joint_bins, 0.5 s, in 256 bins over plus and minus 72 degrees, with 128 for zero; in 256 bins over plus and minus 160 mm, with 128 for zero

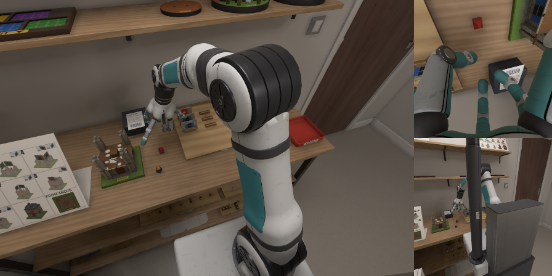R joints -14 19 102 15 48 -27, 606 183 150, 16 23 -96, 83 50 26, 39, tips 0 -28 147, 113 -36 129, 16 22 146, -16 22 146, -111 -36 131. Torso joints 624. Base. Head -18 49. Camera 16 164 717, 62 -20 -76, -30 -95 0

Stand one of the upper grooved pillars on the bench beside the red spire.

94 123 124 99 130 123 63 128 128 128 128 128 128 128 128 128 128 128 128 128 128 128 128 128 128 128 128 128
